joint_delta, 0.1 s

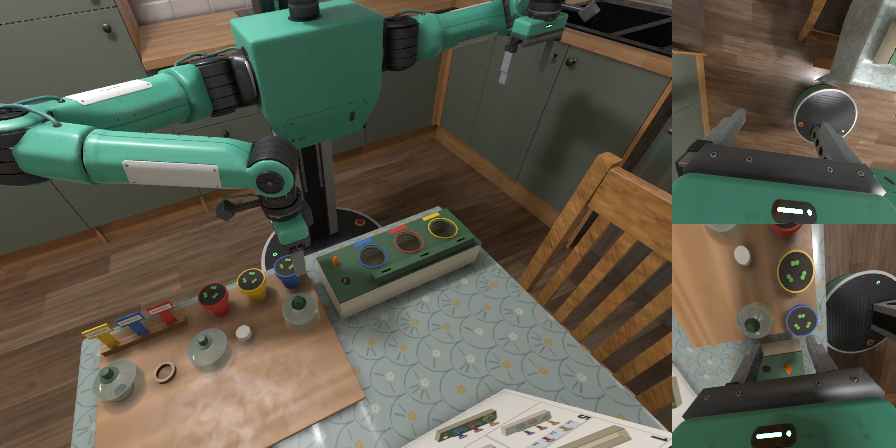R joints 108 53 -108 121 -83 82 -22, 486 -229 133, 1 0 -100, -100 2 -1, 65. L joints 96 91 -62 129 112 -115 42, 338 442 285, 0 1 -100, 0 -100 -1, 110. Torso joints 519. Camera 913 -303 635, -66 26 -71, 42 91 -6

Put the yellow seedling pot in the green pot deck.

R527584475536494510453505 L501499501499501498501500 T499
